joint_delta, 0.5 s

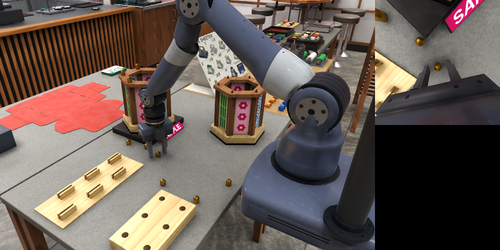R joints 2 64 79 0 37 27, 548 -15 17, -1 0 -100, -48 -88 1, 42. Torso joints 588. Base. Camera -20 666 628, 47 -73 -49, -84 -54 -1

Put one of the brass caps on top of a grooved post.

R499500498499503507458 B500500500
